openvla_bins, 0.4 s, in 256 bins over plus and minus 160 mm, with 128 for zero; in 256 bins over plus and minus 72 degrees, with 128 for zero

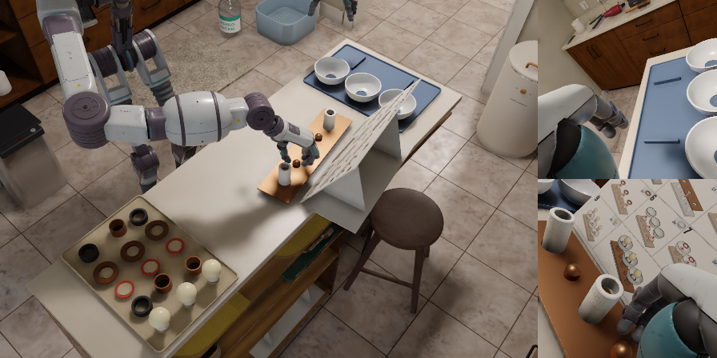R 85 -63 1610, 0 63 78, 100 1 -1, 31, tips 21 32 153, 34 84 154, 9 83 154. L 224 -596 1865, 0 64 77, -99 -10 9, 119, tips 22 14 152, 34 -130 153, 9 -130 155. Camera 1267, 0 -63 -78

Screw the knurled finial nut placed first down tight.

128 132 134 128 112 109 43 128 132 128 128 122 128 128 125 128 128 128 128 128 128 128 255 128 128 128 128 128 128 128 128 128
